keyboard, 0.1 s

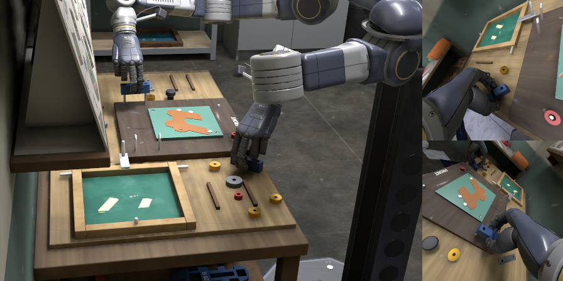R -167 644 1549, 4 100 0, 23 -1 -97, 14, tips 15 32 124, 23 60 126, 6 60 125, -10 43 56, -22 41 51. L 118 694 1268, 0 100 0, 54 0 84, 32, tips 15 -23 124, 24 -71 125, 6 -71 126, -9 -40 66, -21 -39 60. Base. Camera 727, 2 46 89, 100 -5 0

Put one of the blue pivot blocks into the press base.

R> x14 L> f1
